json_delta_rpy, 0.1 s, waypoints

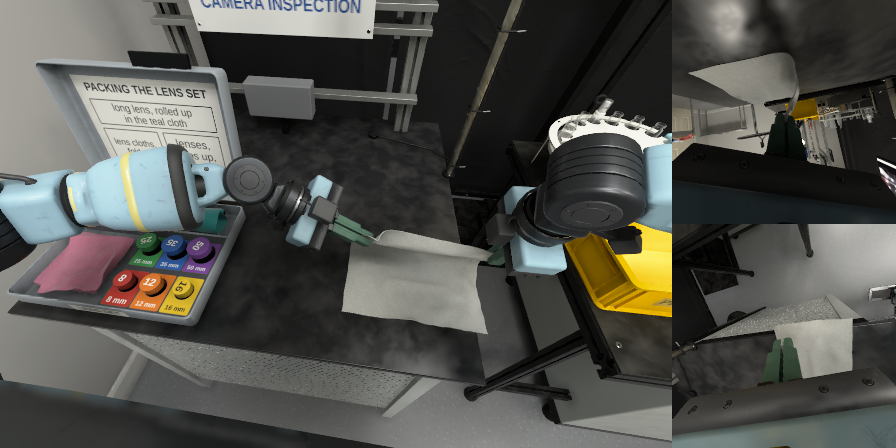R 488 -212 88, 25 -5 -97, -97 0 -26, 2. L 498 4 84, 0 -86 -51, 91 -21 36, 2. Base. Head 8 50. Camera 203 11 468, 64 9 -77, 14 -99 0

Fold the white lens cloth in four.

{"right": {"position": {"x": -11.0, "y": 2.8, "z": -7.2}, "rotation": {"roll": -0.1, "pitch": -3.0, "yaw": 0.0}, "grip": 0.00}, "left": {"position": {"x": -11.0, "y": -2.1, "z": -7.0}, "rotation": {"roll": 2.9, "pitch": -5.1, "yaw": -3.6}, "grip": 0.00}, "base": {"forward": 0.0, "left": 0.2, "turn_left": 0.0}, "head": {"pan": -0.6, "tilt": 0.0}}
